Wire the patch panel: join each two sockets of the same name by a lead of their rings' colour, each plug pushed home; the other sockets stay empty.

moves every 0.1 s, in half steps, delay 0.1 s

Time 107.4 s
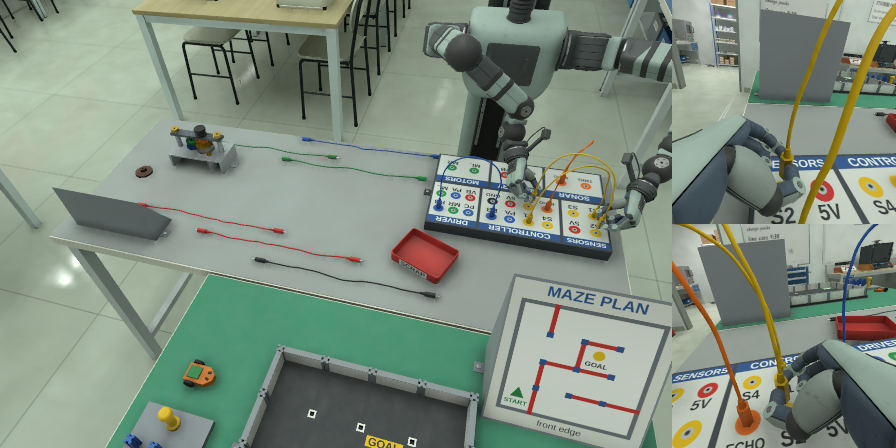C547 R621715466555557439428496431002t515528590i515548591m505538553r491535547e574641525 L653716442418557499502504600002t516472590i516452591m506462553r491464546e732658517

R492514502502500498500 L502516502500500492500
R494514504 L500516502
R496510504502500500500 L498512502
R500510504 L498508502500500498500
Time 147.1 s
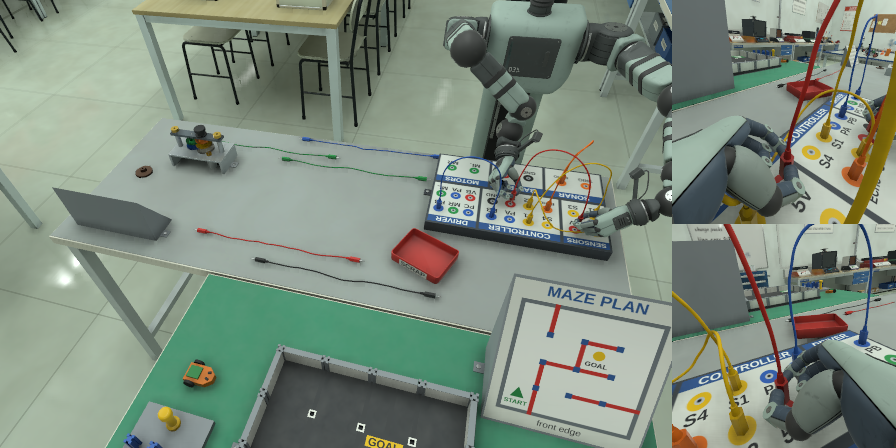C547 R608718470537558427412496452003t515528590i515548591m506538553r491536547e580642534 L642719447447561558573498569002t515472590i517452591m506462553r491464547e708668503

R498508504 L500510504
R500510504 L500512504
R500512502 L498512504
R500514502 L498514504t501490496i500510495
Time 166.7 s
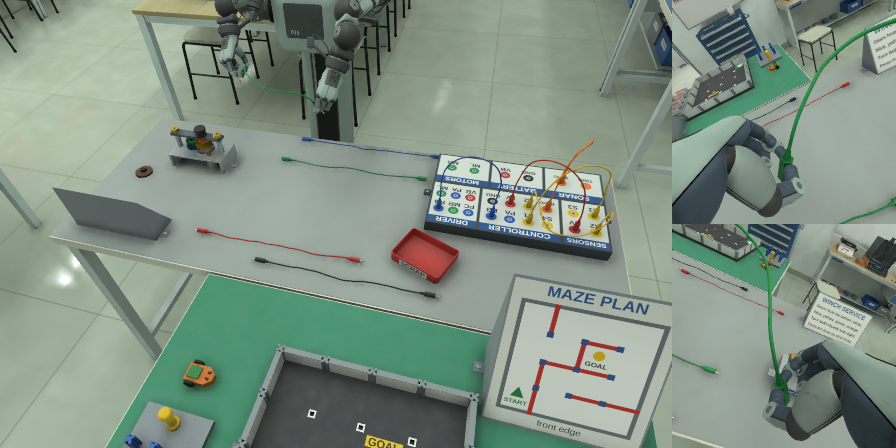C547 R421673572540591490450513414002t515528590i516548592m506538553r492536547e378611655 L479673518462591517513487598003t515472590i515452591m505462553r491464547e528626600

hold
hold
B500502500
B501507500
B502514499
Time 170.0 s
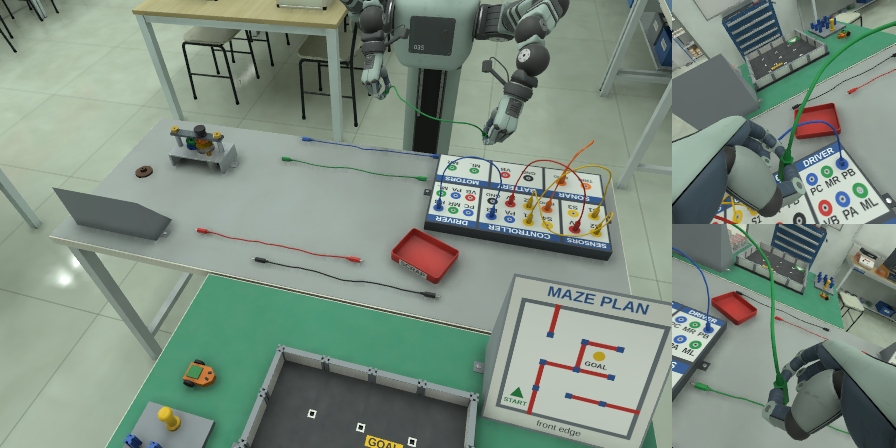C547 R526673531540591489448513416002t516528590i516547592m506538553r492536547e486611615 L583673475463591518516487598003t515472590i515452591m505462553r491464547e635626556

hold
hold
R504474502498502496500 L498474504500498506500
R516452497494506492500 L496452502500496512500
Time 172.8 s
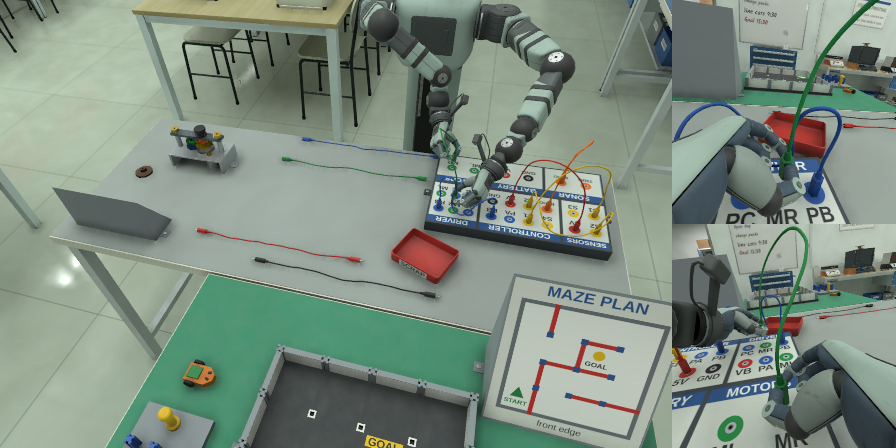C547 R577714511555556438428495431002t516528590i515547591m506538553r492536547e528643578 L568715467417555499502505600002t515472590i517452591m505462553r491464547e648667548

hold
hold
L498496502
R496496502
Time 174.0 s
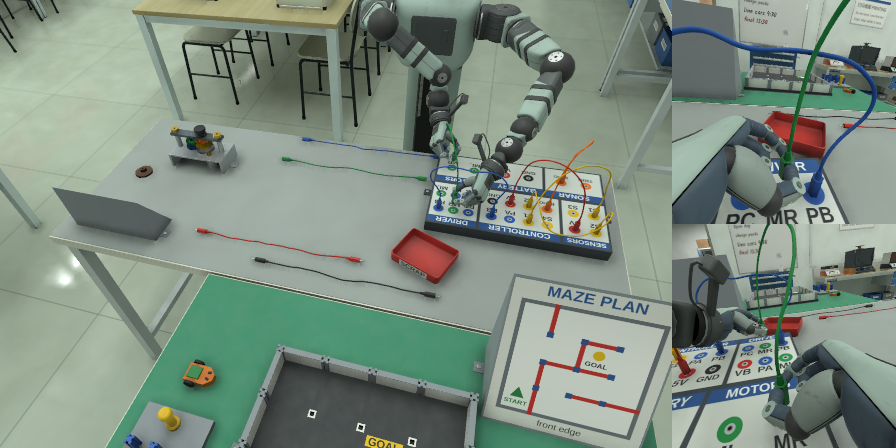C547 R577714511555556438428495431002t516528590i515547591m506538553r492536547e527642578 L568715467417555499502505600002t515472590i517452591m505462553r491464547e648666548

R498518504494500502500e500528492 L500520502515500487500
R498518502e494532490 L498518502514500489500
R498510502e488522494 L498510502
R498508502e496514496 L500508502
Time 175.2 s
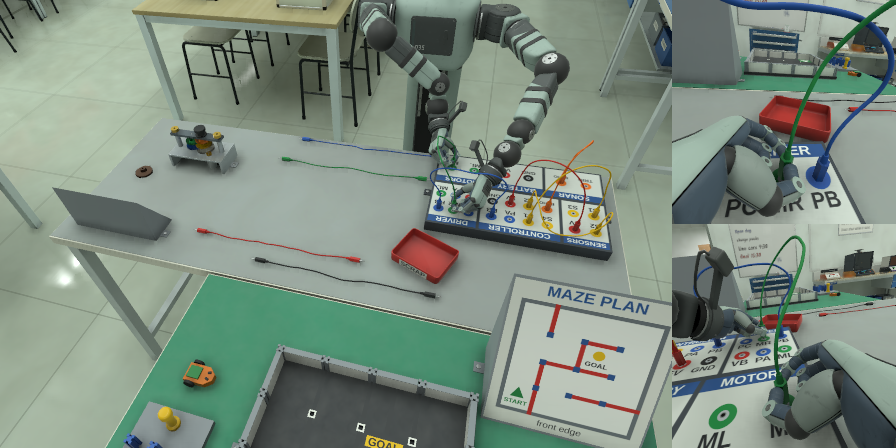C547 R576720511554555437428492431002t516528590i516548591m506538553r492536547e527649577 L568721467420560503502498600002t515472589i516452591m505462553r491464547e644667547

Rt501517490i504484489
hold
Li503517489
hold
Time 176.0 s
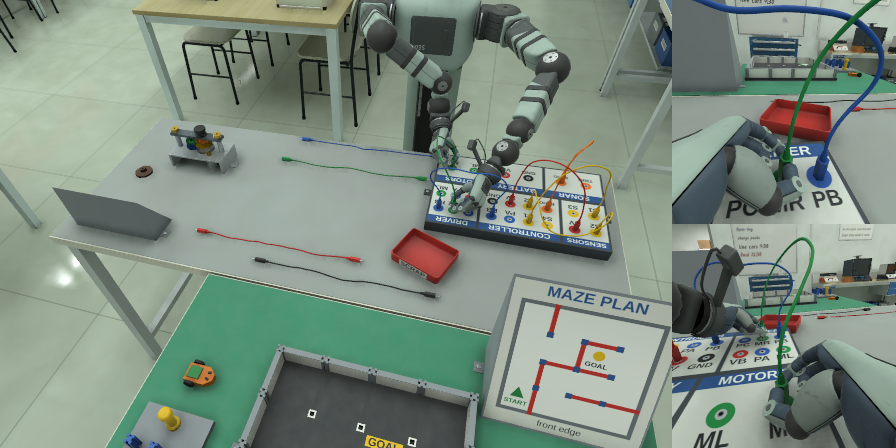C547 R576720511549561438428489432001t516529590i515548591m506538553r492536547e527650576 L568721467423564499503504600001t515471590i516452592m505462553r491464547e644666547

R500512504521502523500 L502516506499498474500
R500514504521502521500 L502520504501498472500
R498518506 L504524504t500485492i504517488
R498520506500500498500t498516491 L506532506502500500500
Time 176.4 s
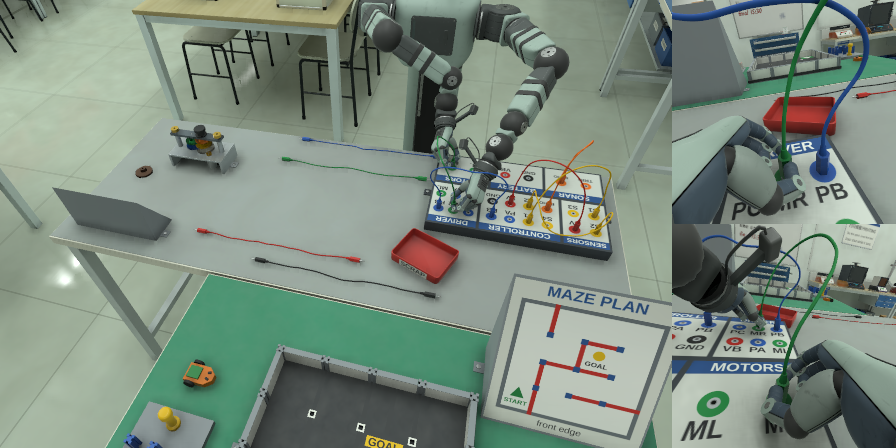C547 R576722511538575446428487432001t518529590i515548592m506538553r492536547e532651577 L568722467435576496502507600001t517471589i515452592m505462553r491464547e642662546

R498522506496498492500e486524493 L506534506502500508500
R498524506e486526493 L506534506504500506500
R498524506e492520496 L504532506
Rt498515492
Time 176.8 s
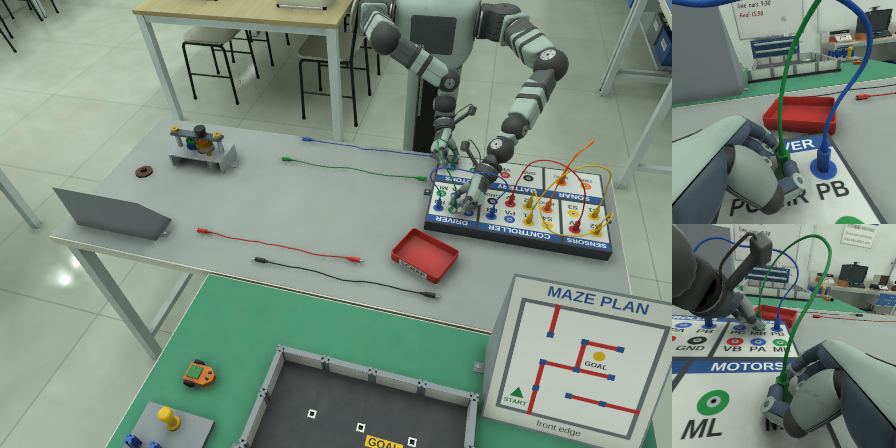C547 R576723511541572443428487432001t519529589i515548591m506538553r492536547e529653576 L568724467431572496502507600001t518470588i515451592m505462553r491464547e642665546

hold
hold
hold
hold
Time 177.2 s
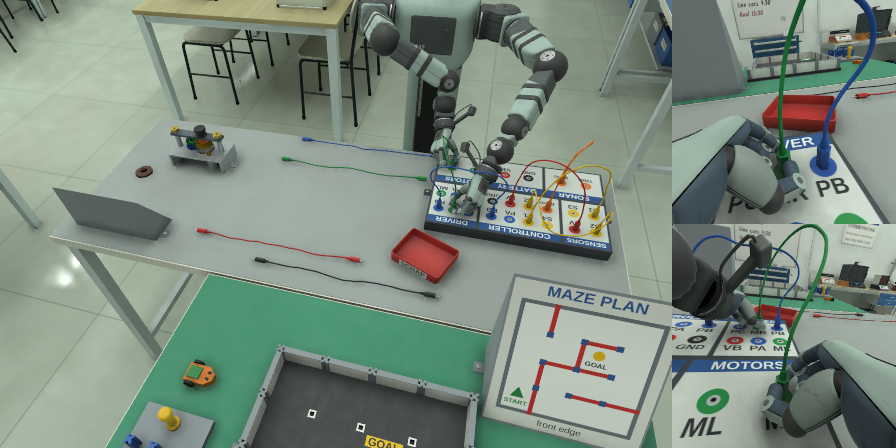C547 R576723511541572444428487432001t520530589i515548591m506538553r492536547e529653576 L568724467431572496502507600001t518470588i515451592m505462553r491464547e642666546

hold
R498508506t498511495i503488493 L504510506t500490496i503513493
R498498506t499503499i501496499 L504498506t500497499i501504498
R498496506t500499500i500500499 L504496504t500501500i500500499
R498496506500500500500t500500499i500500499 L504494504500500498500t500500499i500501500
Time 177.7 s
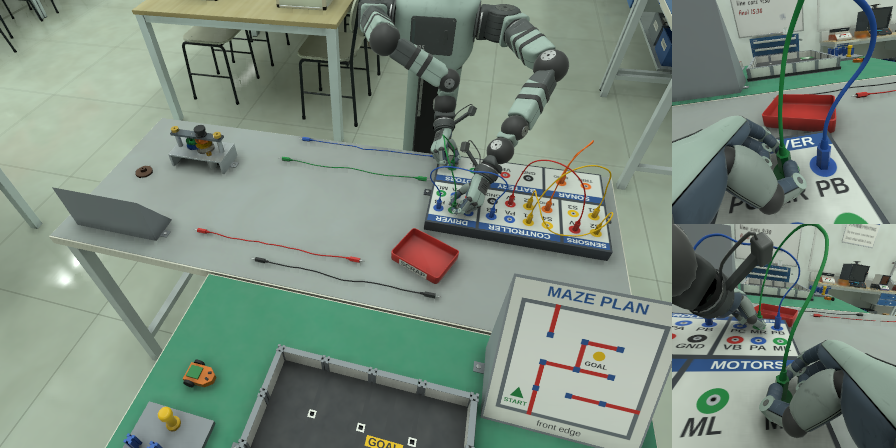C547 R576723511541573445428488431001t520529589i515548592m506538553r492536547e529652576 L568724468432573497503506600001t518470588i515451593m505462553r491464547e643664546

R496492508t500500499 L504486504500500494500t500500499i500501500
R492486512i500500499 L506474504500498488500i500500499
R487472521t500497501i500502500 L508456506499498476500t500502500i500498498
R481460527t498492502i499508499m500499502r500499502 L512444506499498468500t499507501i499493498m500501502r500501502
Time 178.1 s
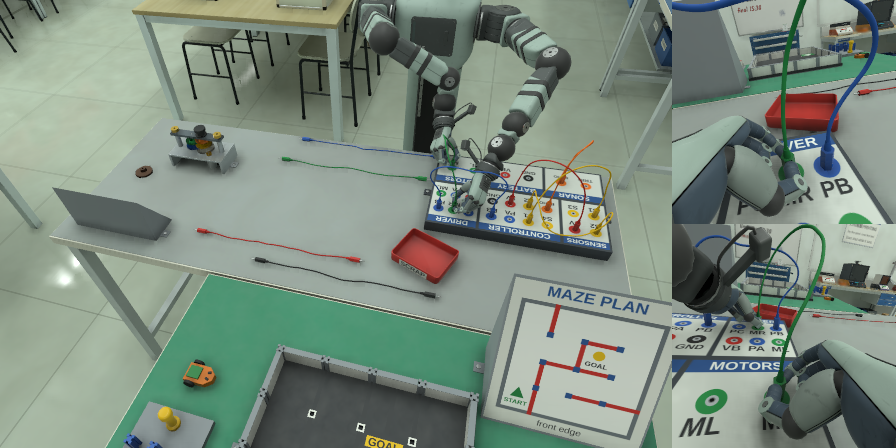C547 R575721513541573445428488431003t520528588i515550592m506538553r492536547e527650576 L570721467436577497502506600003t518471588i515449593m505462553r491464547e643658547

R477454527t496492502i499509500m500499506r500498505 L516440505501498464500t498509503i499491499m500501505r500501504
R473454525502500502500t496495501i499506500m500498506r500498505 L518442503501500464500t497506502i499494500m500502506r500502505
R461452516508496508500t497499500m500499506r500499505 L514428501501502464500i500498500m500501506r500501505
R444450506517492513500t498500500m500501504r500500504 L508412504501504464500m500500505r500501504
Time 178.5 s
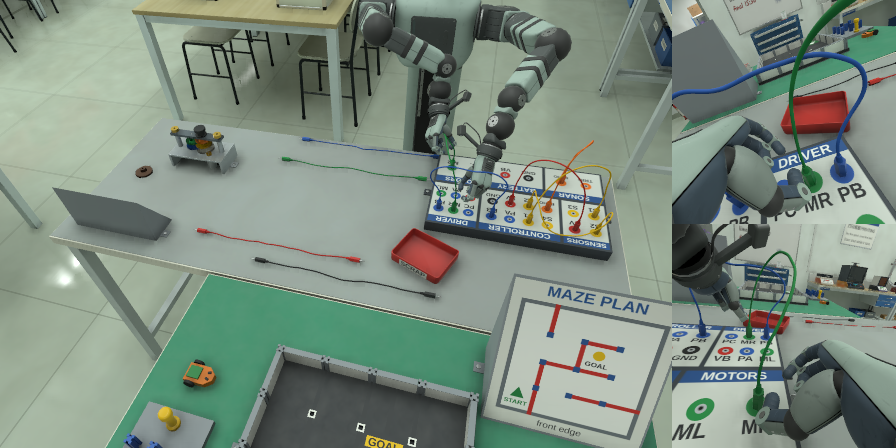C547 R571713517541573445428488431014t517521590i514558591m506536557r492534551e523645578 L574711468455589496503506600014t516479590i514441591m505463557r492465551e639648548

R430448499521490519500m500501503r500500503 L502398506501506466500r500500503
R426446497523490521500t499500500e431460527 L498394506501508470500
R426446495523488523500 L498392504499510470500m500500501
R426448493523488523500 L498394504499510470500
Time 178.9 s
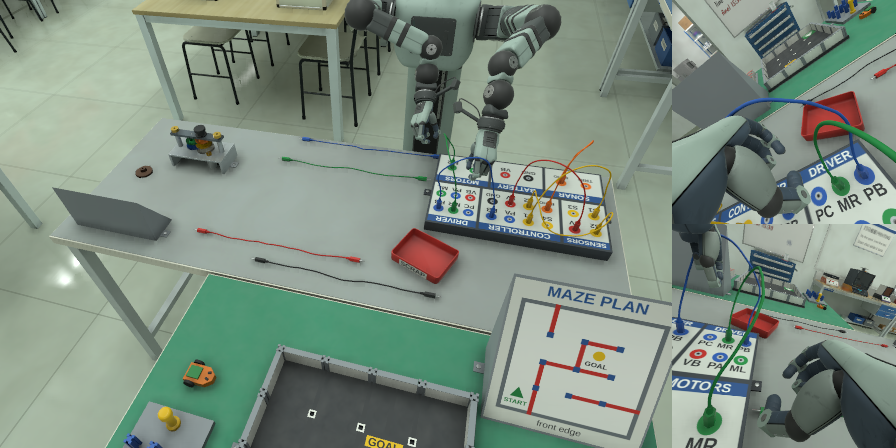C547 R556701518533586461435490425014t515521590i514558591m506536562r492534555e507632585 L576688468479598498509504599014t515479590i514441591m505463562r492466555e625631552

R428450493523488525500 L498396506499510470500
R426450493523488525500 L498394510499510470500
R426454495521488525500 L495384526491510470500e417480531
R426460499517488523500 L494410558493512468500e453466534
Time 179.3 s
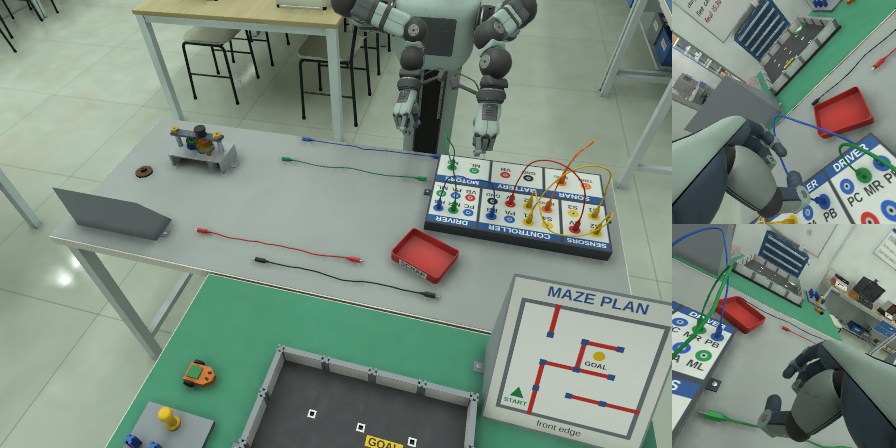C547 R540691516520596479444493418014t515521590i514558591m506536562r492534555e500625591 L576667468501600498517502599014t515479590i514443591m505464562r492466555e608625559

R428478495517488523500 L497460576495510468500e505448536
R425492489517488525500 L501496582497510470500e534442537
R421498487517486527500 L505516564497508476500
R415500489517486527500 L504522542497506484500
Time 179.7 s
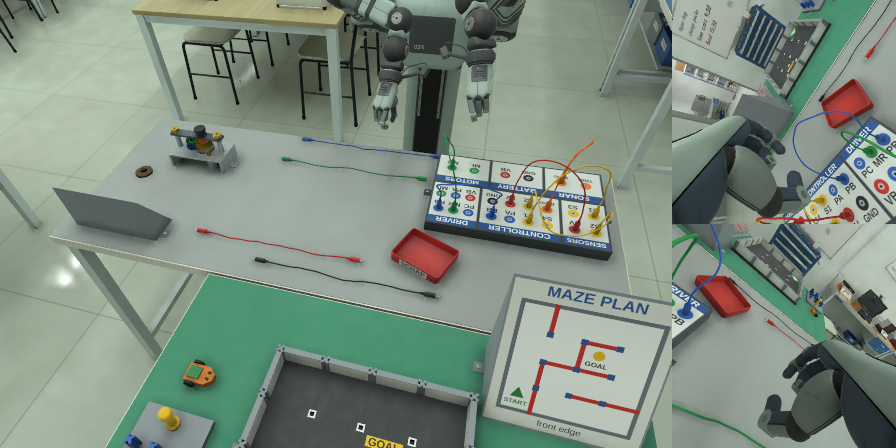C547 R526688516507599491451495413014t515521590i514558591m506536562r492534555e498623593 L576659482520598493524502597014t515479590i514442591m505464562r492466555e611616565

R411500490517486529500 L499524522498504488500
R412500492515486529500 L498524512500504492500
R414498492515486531500 L500524506500502492500
R416496491513486529500e498510494 L502524506500502494500
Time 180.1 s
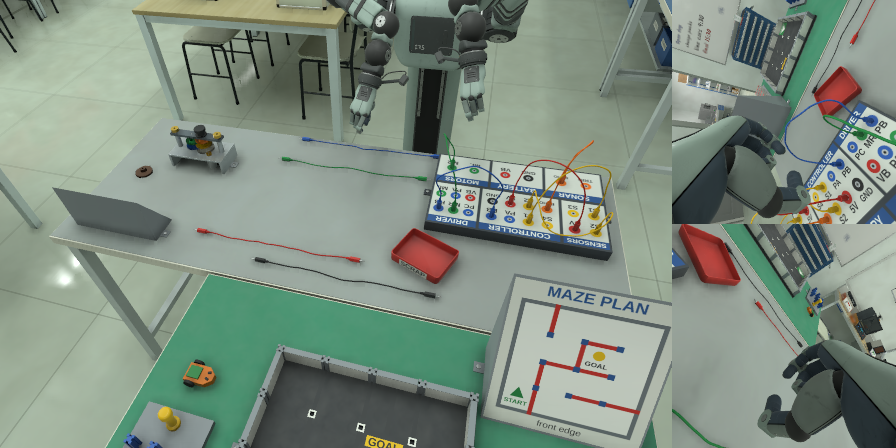C547 R507688514487599503461498408014t515521590i514558591m506536562r492534555e497623594 L577664487529595491528501596014t515479590i514442591m505464562r492466555e614613567

R432496493511488526500 L500520504498502494500
R450500498507492518500 L500514504
R474500499502494510500 L500508504
R492498502500498504500
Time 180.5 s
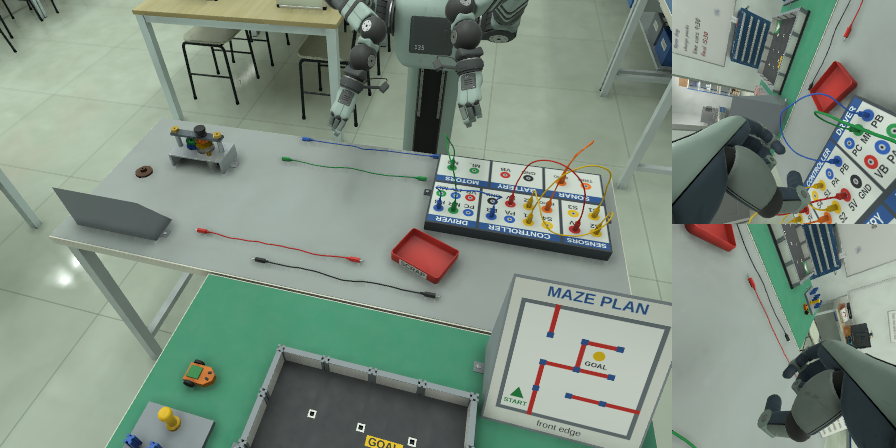C547 R492687513469595510469500405014t515521590i514558591m506536562r492534555e497624594 L577668488533594490529500596014t515479590i514442591m505464562r492466555e613614566

hold
R502498502
hold
hold
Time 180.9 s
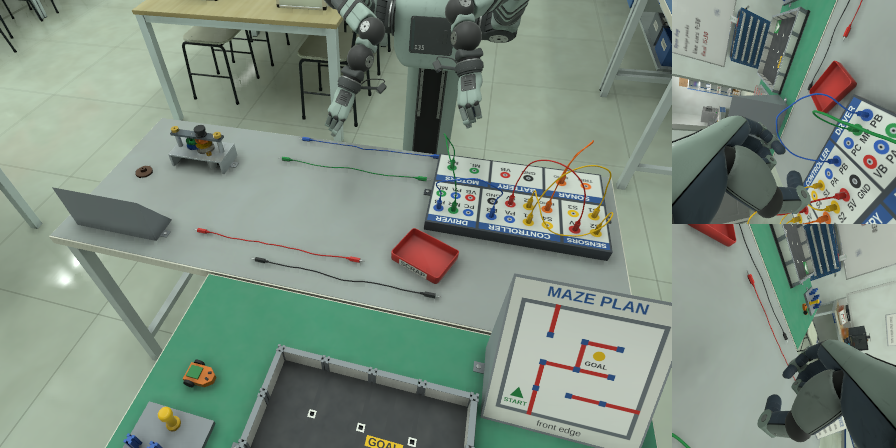C547 R490687513467594510470500405014t515521590i514558591m506536562r492534555e497624594 L577669488533594490529501596014t515479590i514442591m505464562r492466555e613614566

hold
hold
R504500504 L502498502
L504498502
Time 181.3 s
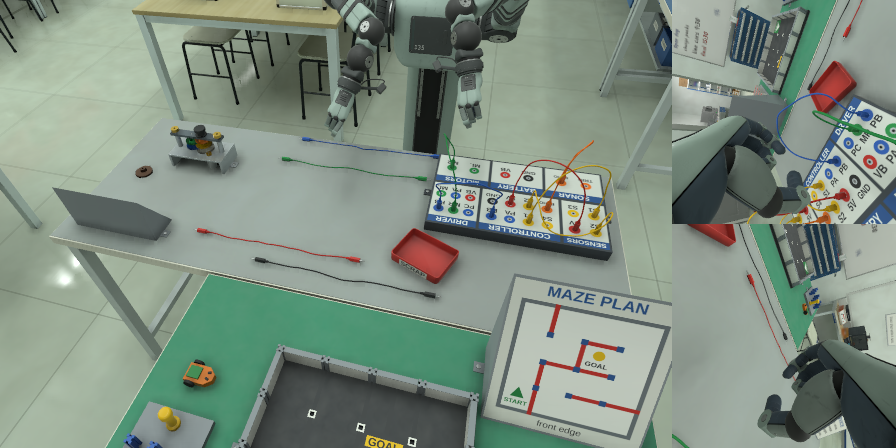C547 R490687513467594510470500405014t515521590i514558591m506536562r492534555e497624594 L577669488533594490529500596014t515479590i514442591m505464562r492466555e613614566

hold
hold
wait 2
B503499500
B509497500
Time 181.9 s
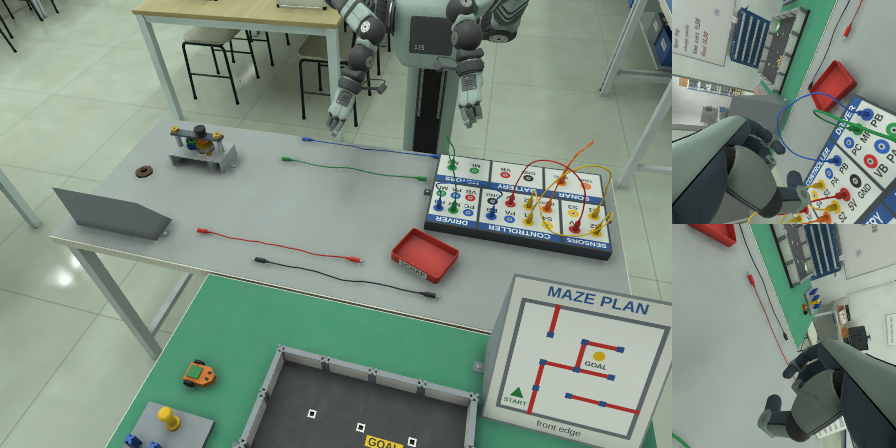C547 R491687513467594510470500405014t515521590i514558591m506536562r492534555e497624593 L577669488533594490529501596014t515479590i514442591m505464562r492466555e614614566

L500500502 B517494500
B524492500
B531490500
B536489501
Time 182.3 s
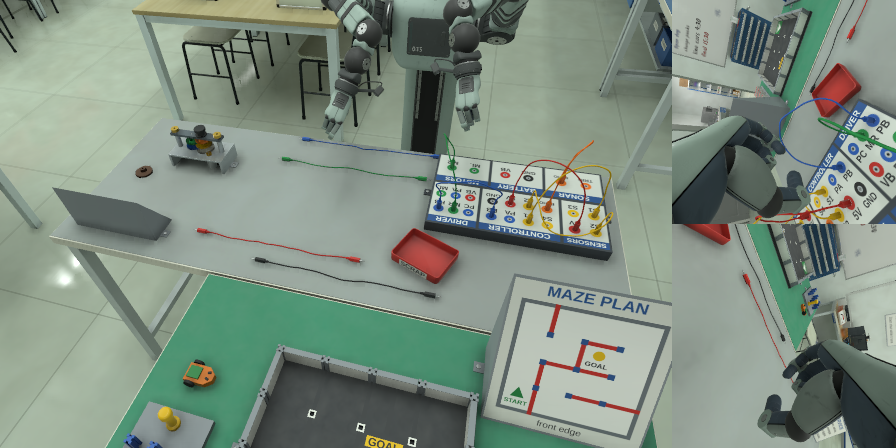C547 R486687506467594510470500405014t515521590i514558591m506536562r492534555e491624585 L573669481532594490529501596014t515479590i514442591m505464562r492466555e608614558

B541487501
B545486500
B549485500
B551484500
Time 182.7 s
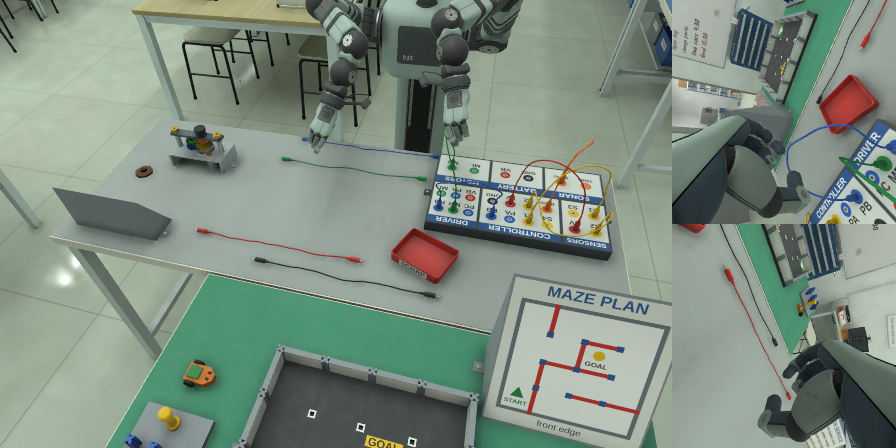C547 R478687493467594510470500404014t515521590i514558591m506536562r492534555e483624573 L564669468533594490529501596014t515479590i514442591m505464562r492466555e600614546

B553483501
B554482501
B555482501
B553483500
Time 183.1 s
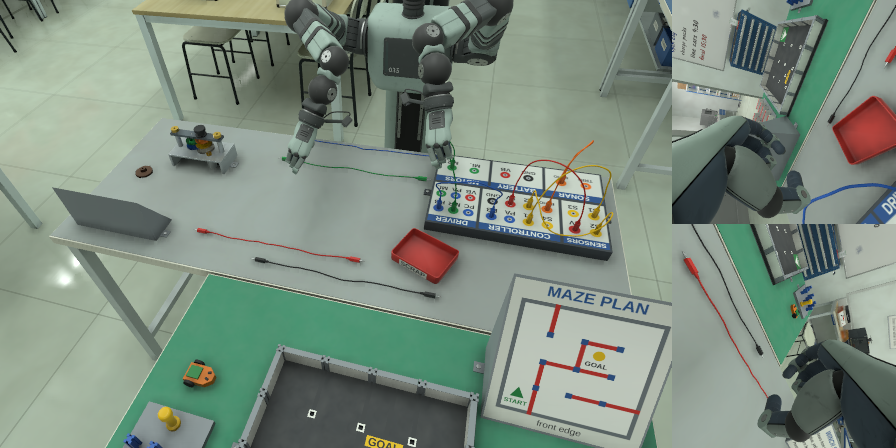C547 R465688473467594510471500404014t515521590i514558591m506536562r492534555e470624554 L551669449533594490529500596014t515479590i514442591m505464562r492466555e587614527

B552484500
B549485500
B545486501
B540487501
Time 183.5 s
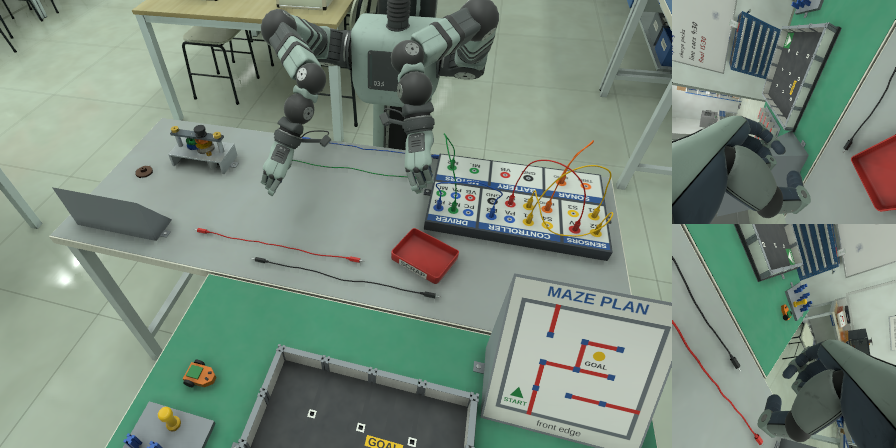C547 R452688454467594510471500404014t515521590i514558591m506536562r492534555e458624535 L538669430533594490529500596014t515479590i514442591m505464562r492466555e575613508

B535489500
B530491500
B524493500
B517494500
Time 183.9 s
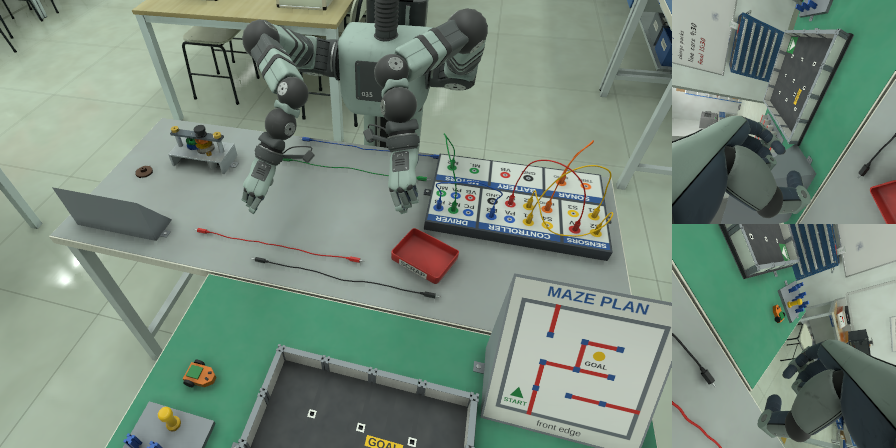C547 R443688441467594510471500404014t515521590i514558591m506536562r492534555e449624522 L529669416533594490528500596014t515479590i514442591m505464562r492466555e566613495

B509497500
hold
hold
L504498504500500500500
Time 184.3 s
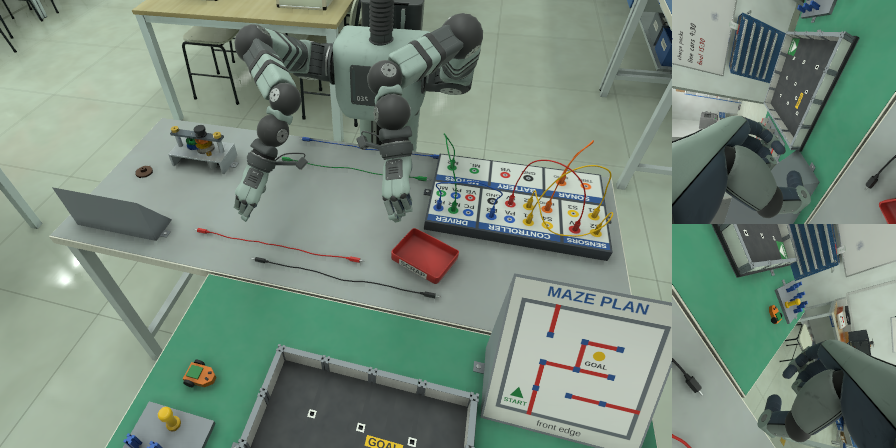C547 R440688437468594510471500404014t515521590i514558591m506536562r492534555e446624518 L527669412533594490528500596014t515479590i514442591m505464562r492466555e564613491

hold
hold
hold
hold
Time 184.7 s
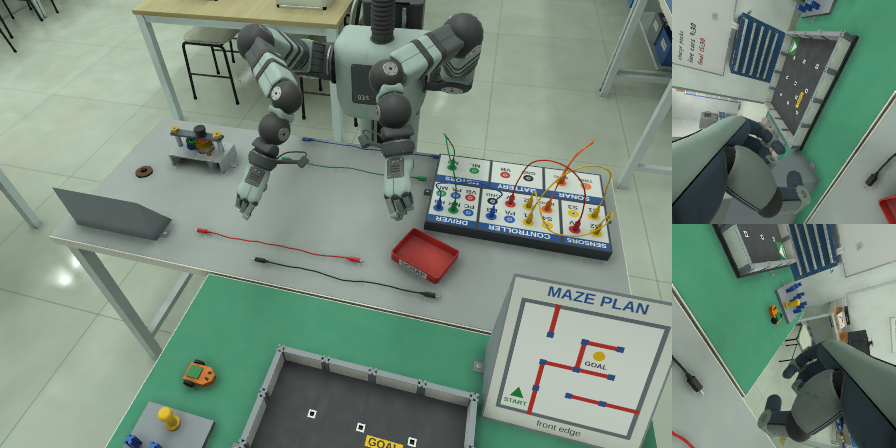C547 R440688437467594510471500404014t515521590i514558591m506536562r492534555e446624518 L527669412533594490528500596014t515479590i514442591m505464562r492466555e563614491

hold
hold
hold
R498514498502500508500
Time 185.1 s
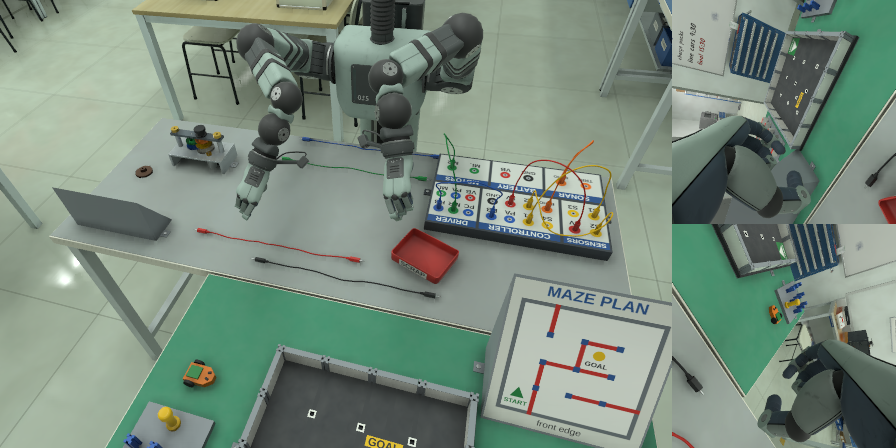C547 R441687437467594510471500404014t515521590i514558591m506536562r492534555e446624518 L527669412533594490528500596014t515479590i514442591m505464562r492466555e563614491

R494532494505500518500
R496554496507498528500
R500570498509498534500
R502580500509500536500 L502498504
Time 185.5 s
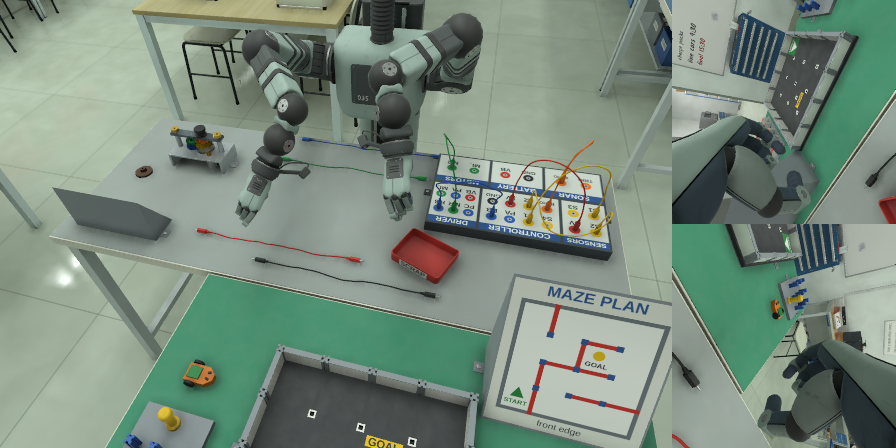C547 R439696436454588513471500404014t515521590i514558591m506536562r492534555e453629511 L527669412533594490528500596014t515479590i514442591m505464562r492466555e563614491

R502584500509500536500
R500586500507498530500
R500582502505498520500
R500568504502500510500
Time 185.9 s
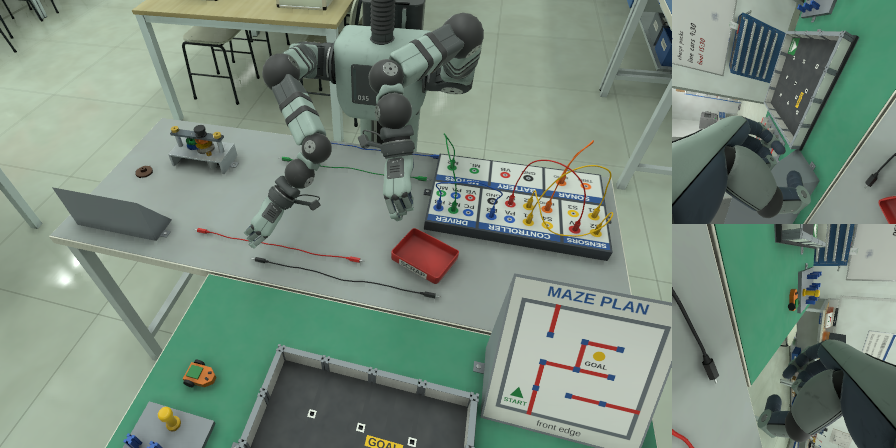C547 R438713435435574519472500404014t515521590i514558591m506536562r492534555e463642503 L527669412533594490528500596014t515479590i514442591m505464562r492466555e563613491

R500548502
R500524502
hold
R500500504
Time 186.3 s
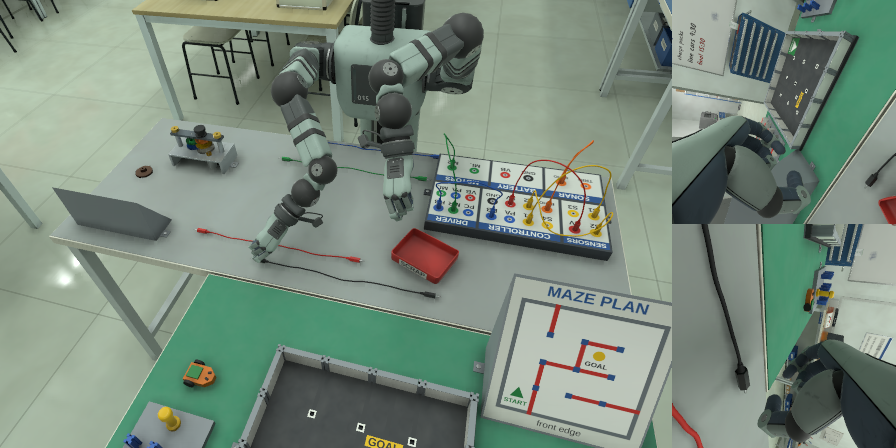C547 R438722435434572519472500404014t515521590i514558591m506536562r492534555e465647502 L527669412533594490528500596014t515479590i514442591m505464562r492466555e563613491

hold
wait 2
R498498502 L500500504
R498496502
hold
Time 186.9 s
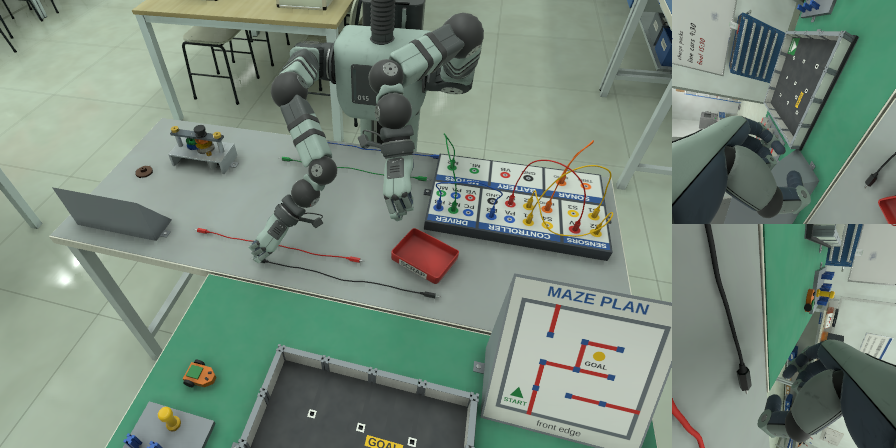C547 R438722436434572519472500404014t515521590i514558591m506536562r492534555e465647502 L527669413533594490528500596014t515479590i514442591m505464562r492466555e563613491

hold
hold
R498518504500500502500
R498538502
R498546502
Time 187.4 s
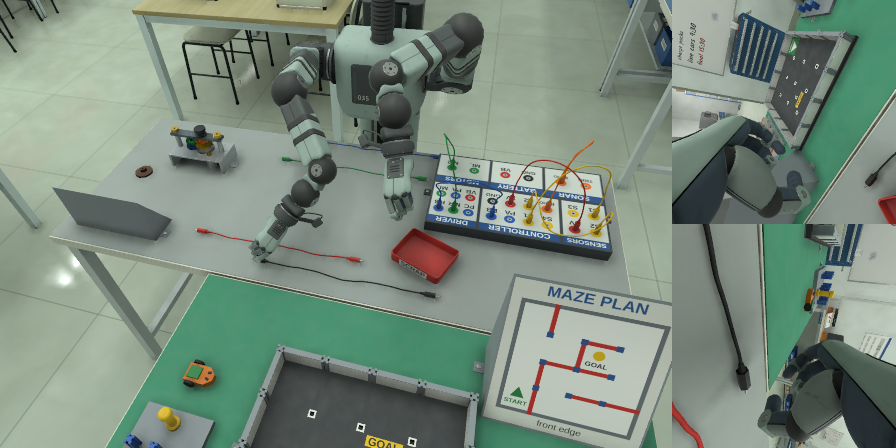C547 R438724436433572519472500404014t515521590i514558591m506536562r492534555e465650501 L527669413533594490528500596014t515479590i514442591m505464562r492466555e563613491

R498542502500502500500
R500534504
R502522504
R500510502
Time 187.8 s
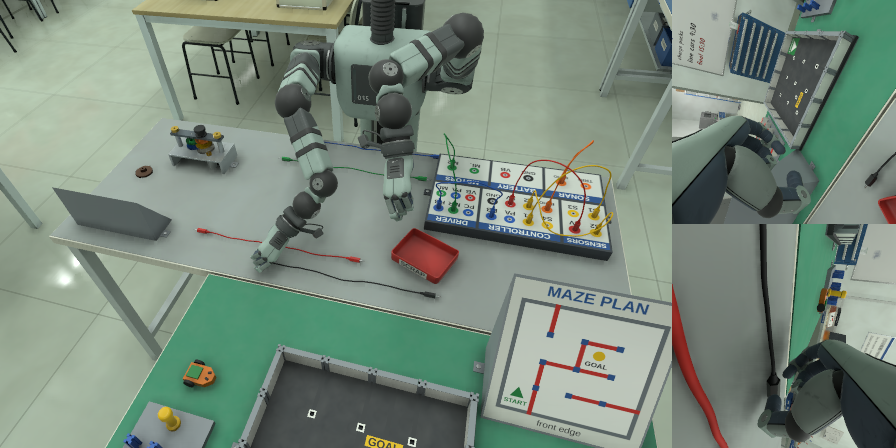C547 R438733436433571520471500404014t515521590i514558591m506536562r492534555e467656500 L527669412533594490528500596014t515479590i514442591m505464562r492466555e563613491

hold
hold
hold
Rt500499501
Rt500501501i500499501
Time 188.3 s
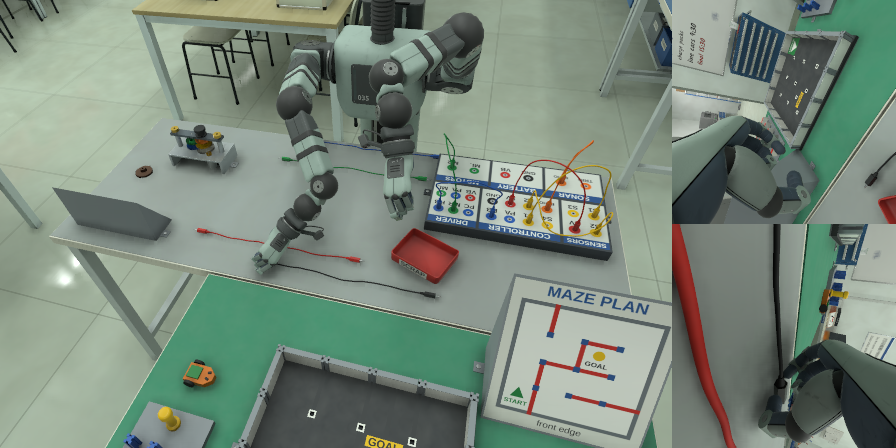C547 R438733435433571520471500404014t514521590i514558591m506536562r492534555e467656500 L527669413533594490528500596014t515479590i514442591m505464562r492466555e563613491

Rt501504500i501495500
hold
Rt501504500i501495500
Ri500495500
Ri500495500
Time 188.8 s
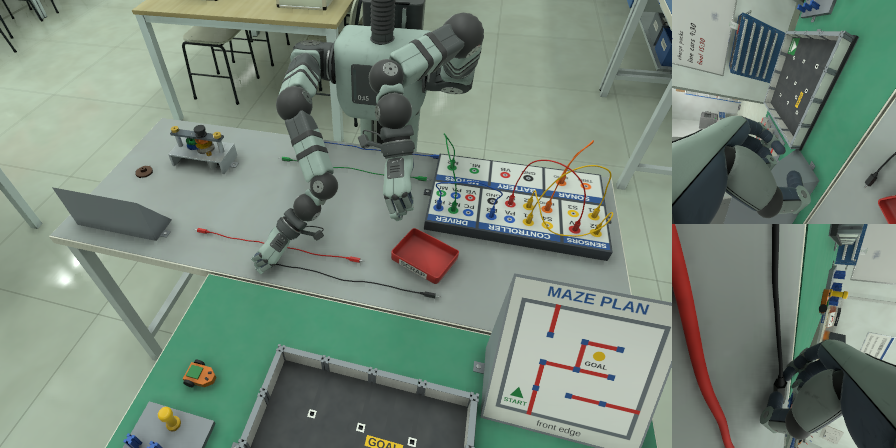C547 R438733435433571520471499404007t514525590i515553592m506536562r492534555e467656500 L527669413533594490528500596014t515479590i514442591m505464562r492466555e563613491

Rt500502500i500495500
Rt500502500i500495500
Rt500501500i500500501
Rt501504498i501495497r500500499
Rt502511494i503489493m500500498r500500498
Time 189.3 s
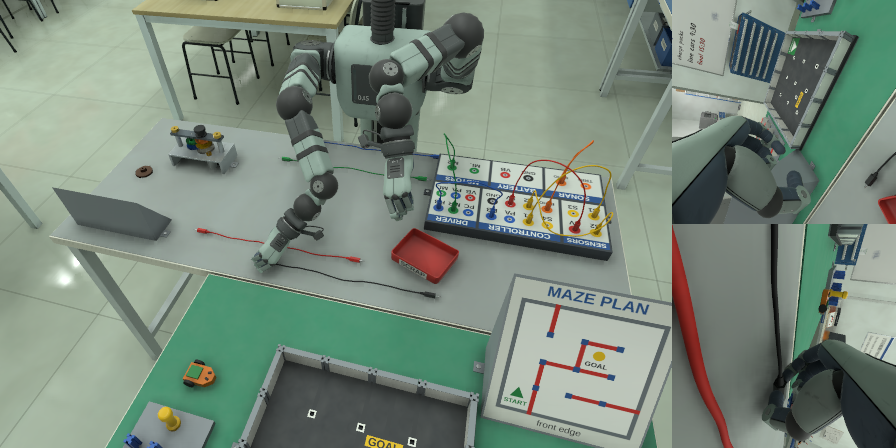C547 R438733435433571520471499404004t514526591i515550592m506536562r492534555e467656500 L527669413533594490528500596014t515479590i514442591m505464562r492466555e563613491

Rt502516491i503484489m500500497
R502502504t502515492i501486491r500500498
R504498504t502515492i499486492m500500497r500500498
R504484504r500500498
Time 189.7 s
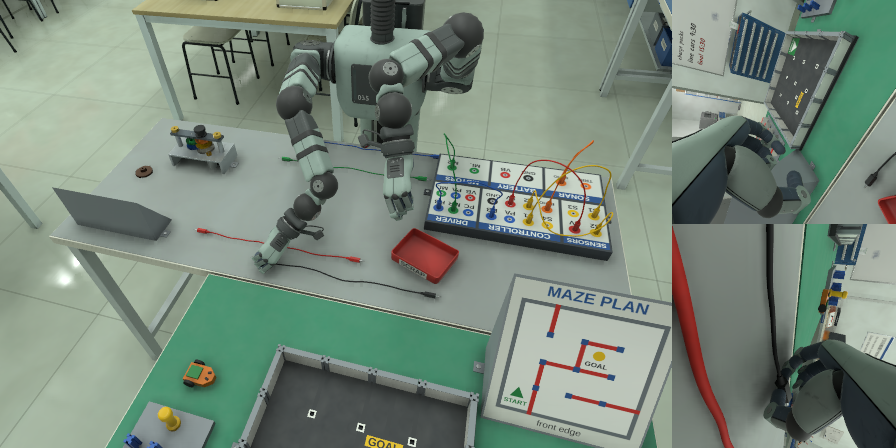C547 R438733435433572520471500404001t514528589i517548590m506537559r492534552e467656500 L527669413533594490528500596014t515479590i514442591m505464562r492466555e563613491

R506460502t503513494i502487493m500500497r500500498e496482502
R508446502500500496500t502508496i501491495r500500498
R498446508495502484500t501506498i501494497m500500497r500500498
R487458517493502472500r500500498 L500498502
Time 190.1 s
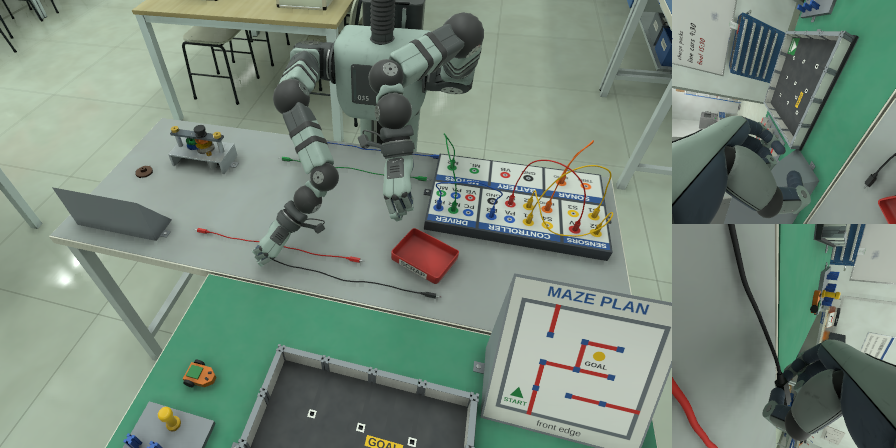C547 R439724436436575519471500404002t515528590i515548591m506537555r492534550e463648502 L527669413533594490528500596014t515479590i514442591m505464562r492466555e563613491

R479468521491502464500m500500498r500501498 L498498500
R477474521488504462500m500501498 L498500500
R477476521488504462500 L500500500
R479480521488502462500 L502504500
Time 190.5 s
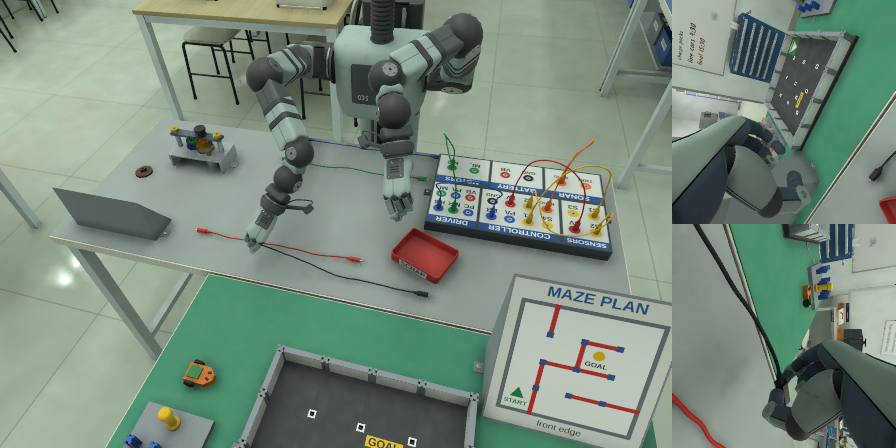C547 R436719439455588515469500405002t515528590i515548591m506537553r492535548e450640507 L527669412533594490528500596014t515479590i514442591m505464562r492466555e563614491

R475486523488502462500r500501499 L500522500
R473494525488504462500 L500544502
R471498525488504462500 L500564500
R473500525489502464500 L502574500
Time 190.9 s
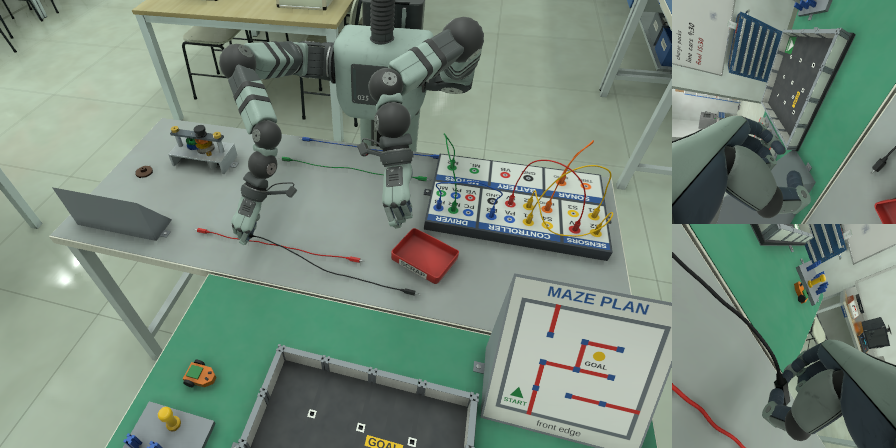C547 R431718443481598507467500406002t515528590i515548591m506538553r492536547e433636519 L527675412533594490528500596014t515479590i514442591m505464562r492466555e563615489

R477500521489502472500 L502564500
R485498515493502480500 L502546502
R492498508496502488500 L502524502
hold
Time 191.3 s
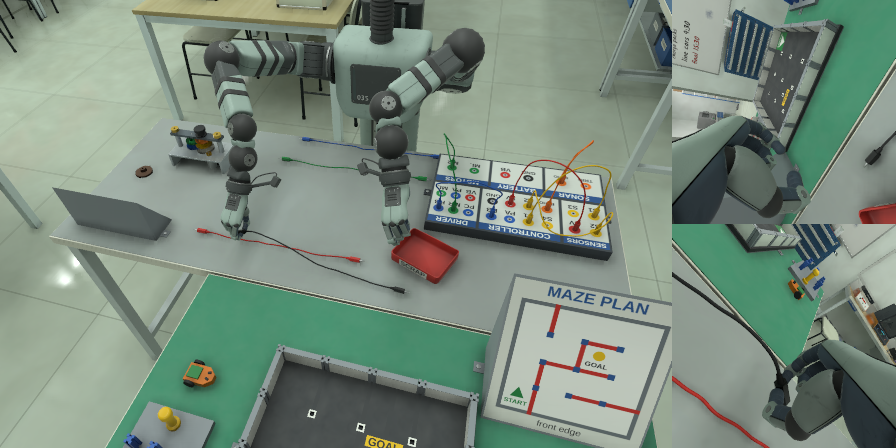C547 R427718447500600500465500406002t515528590i515548591m506538553r492536547e419638530 L527688411533594490528500596014t515479590i514442591m505464562r492466555e564620485

R502500502500500500500
hold
R502498502
hold
R504498502 L504498502
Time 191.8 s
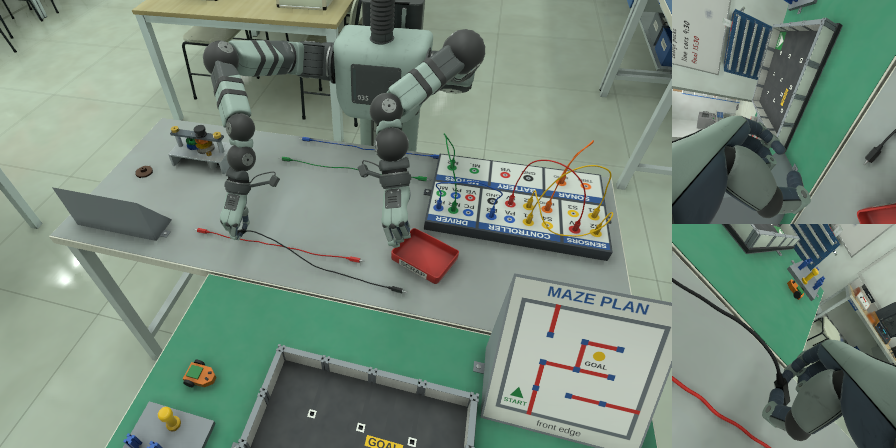C547 R427718447500600500465500406002t515528590i515548591m506538553r492536547e419638530 L527688411533594490528500596014t515479590i514442591m505464562r492466555e564620485

R504498502 L504498500
hold
hold
hold
L498512496498502492500
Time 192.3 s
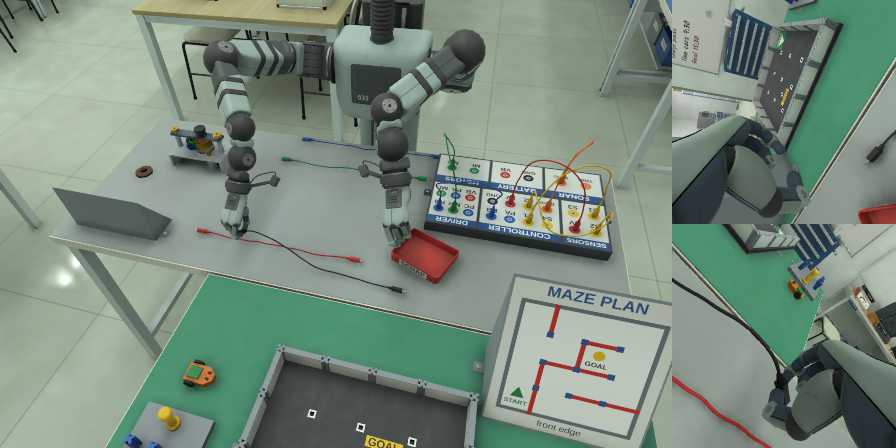C547 R428718447500600500465500406002t515528590i515548591m506538553r492536547e420638530 L527688411533594490528500596014t515479590i514442591m505464562r492466555e564620485

L494528490495502482500
L494552490493504472500
L496572494491504466500
L498584496489504464500
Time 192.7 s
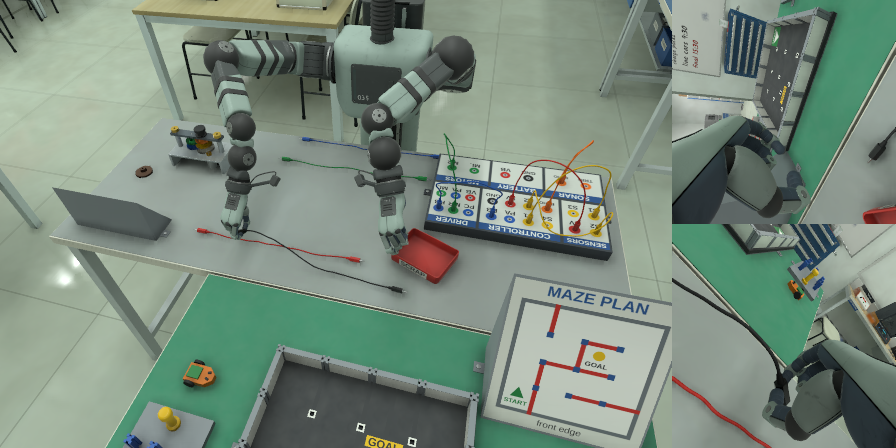C547 R428718447500600500465500406002t515528590i515548591m506538553r492536547e420638530 L526693409543589487530500595014t515479590i514442591m505464562r492466555e557624484

L498588498489504466500
L500588498489504472500
L500584500493504480500
L502568502496502490500e476564489
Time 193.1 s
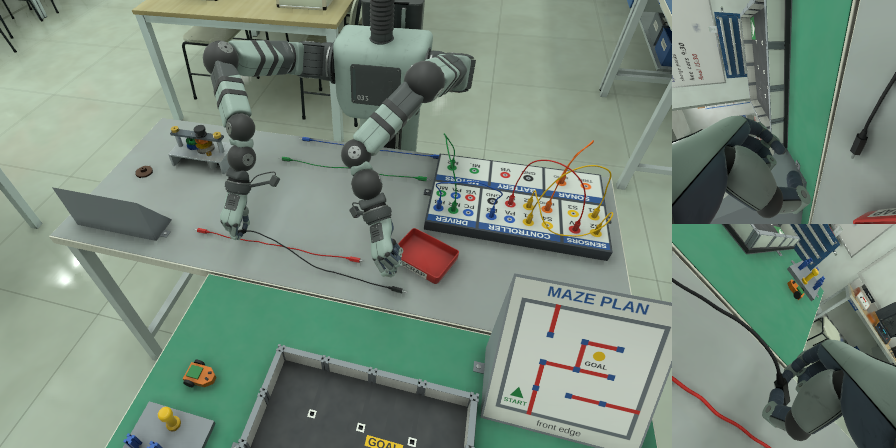C547 R428718447500600500465500406002t515528590i515548591m506538553r492536547e420638530 L526711408562575479533500595014t515479590i514442591m505464562r492466555e543637483

L502548502
L504526502
hold
hold
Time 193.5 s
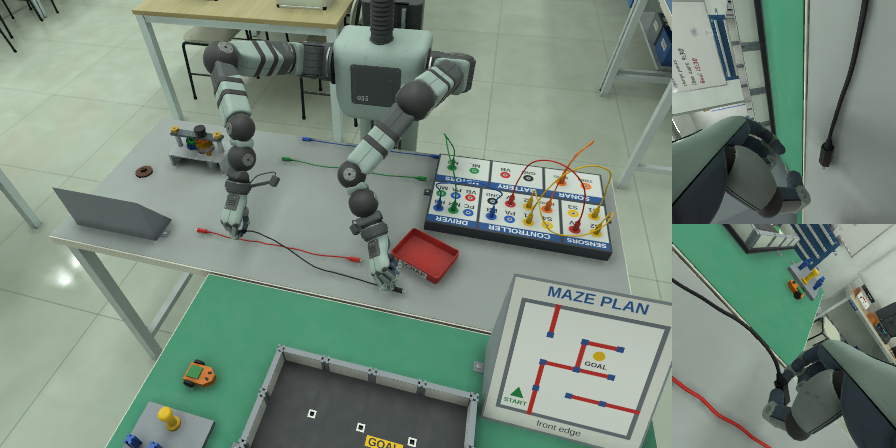C547 R428718447500600500465500406002t515528590i515548591m506538553r492536547e420638530 L526722408565572477533500594014t515479590i514442591m505464562r492466555e540646481

R502498502
L502500502
L502516502
L502534504500498500500
L502544504
